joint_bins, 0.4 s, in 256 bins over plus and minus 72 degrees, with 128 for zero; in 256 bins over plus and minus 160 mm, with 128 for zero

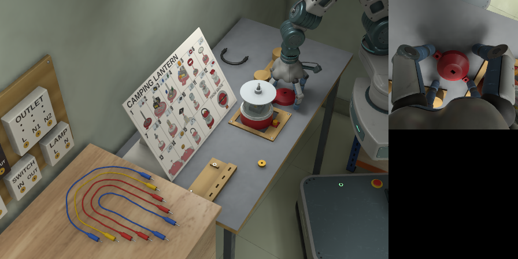R joints 84 -89 21 131 0 28 -22, 369 -141 19, 0 0 -100, 89 45 0, 111, tips 0 -65 158, 66 0 158, 0 65 157, -66 0 158. Torso joints 574. Base. Camera 673 1286 1370, 1 -68 -73, -100 2 -3

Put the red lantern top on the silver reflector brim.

128 128 128 128 128 128 127 141 128 132 127 128 128 128 128 124 128 128 128 128 128 128 128 128
